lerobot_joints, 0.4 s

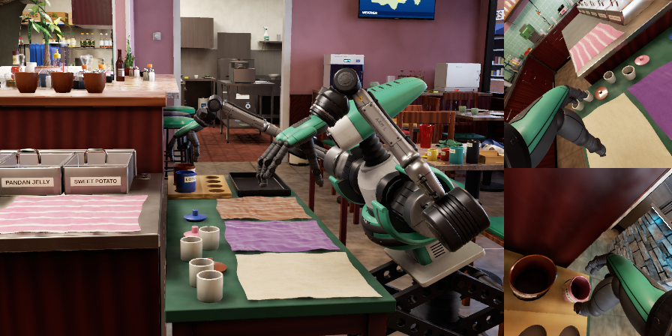R joints 137 67 -83 64 79 -78 12, 678 -535 91, 1 2 -100, 96 -28 0, 68, tips 15 5 125, 23 88 126, 6 88 126, -10 40 66, -21 40 59. L joints 150 81 -69 111 95 -105 30, 480 357 195, 1 0 -100, -100 0 -1, 96, tips 15 12 123, 21 -106 124, 4 -106 125, -13 -107 122, -28 -104 102. Torso joints 28. Base. Camera 717 1493 432, -13 -97 -18, -99 13 2
{"right_j1.pos": 136.7, "right_j2.pos": 66.5, "right_j3.pos": -83.1, "right_j4.pos": 63.8, "right_j5.pos": 78.9, "right_j6.pos": -78.3, "right_j7.pos": 12.3, "right_grip.pos": 71, "right_thumb_x.pos": 15.5, "right_thumb_y.pos": 5.2, "right_thumb_z.pos": 124.6, "right_index_x.pos": 23.4, "right_index_y.pos": 88.3, "right_index_z.pos": 125.5, "right_middle_x.pos": 6.4, "right_middle_y.pos": 88.1, "right_middle_z.pos": 125.7, "right_ring_x.pos": -9.9, "right_ring_y.pos": 40.2, "right_ring_z.pos": 66.0, "right_little_x.pos": -21.1, "right_little_y.pos": 39.5, "right_little_z.pos": 59.5, "left_j1.pos": 149.7, "left_j2.pos": 81.5, "left_j3.pos": -69.2, "left_j4.pos": 111.0, "left_j5.pos": 94.9, "left_j6.pos": -104.6, "left_j7.pos": 30.2, "left_grip.pos": 100, "left_thumb_x.pos": 15.1, "left_thumb_y.pos": 12.0, "left_thumb_z.pos": 123.1, "left_index_x.pos": 21.1, "left_index_y.pos": -105.7, "left_index_z.pos": 124.2, "left_middle_x.pos": 4.0, "left_middle_y.pos": -106.2, "left_middle_z.pos": 125.3, "left_ring_x.pos": -12.5, "left_ring_y.pos": -106.9, "left_ring_z.pos": 121.5, "left_little_x.pos": -28.1, "left_little_y.pos": -104.4, "left_little_z.pos": 102.2, "t1.pos": 27.7, "forward.pos": 0.0, "left.pos": 0.0, "turn_left.pos": 0.0}

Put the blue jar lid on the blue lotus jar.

{"right_j1.pos": 138.1, "right_j2.pos": 70.1, "right_j3.pos": -81.7, "right_j4.pos": 75.2, "right_j5.pos": 77.7, "right_j6.pos": -82.9, "right_j7.pos": 19.6, "right_grip.pos": 50, "right_thumb_x.pos": 15.5, "right_thumb_y.pos": 16.4, "right_thumb_z.pos": 124.6, "right_index_x.pos": 23.3, "right_index_y.pos": 77.0, "right_index_z.pos": 125.5, "right_middle_x.pos": 6.3, "right_middle_y.pos": 75.7, "right_middle_z.pos": 125.7, "right_ring_x.pos": -10.0, "right_ring_y.pos": 40.2, "right_ring_z.pos": 66.0, "right_little_x.pos": -20.9, "right_little_y.pos": 39.6, "right_little_z.pos": 59.5, "left_j1.pos": 149.7, "left_j2.pos": 81.5, "left_j3.pos": -69.2, "left_j4.pos": 111.0, "left_j5.pos": 94.9, "left_j6.pos": -104.6, "left_j7.pos": 30.2, "left_grip.pos": 100, "left_thumb_x.pos": 15.1, "left_thumb_y.pos": 12.0, "left_thumb_z.pos": 123.1, "left_index_x.pos": 21.1, "left_index_y.pos": -105.7, "left_index_z.pos": 124.2, "left_middle_x.pos": 4.0, "left_middle_y.pos": -106.2, "left_middle_z.pos": 125.3, "left_ring_x.pos": -12.5, "left_ring_y.pos": -106.9, "left_ring_z.pos": 121.5, "left_little_x.pos": -28.1, "left_little_y.pos": -104.4, "left_little_z.pos": 102.2, "t1.pos": 27.8, "forward.pos": 0.1, "left.pos": 0.0, "turn_left.pos": 0.0}
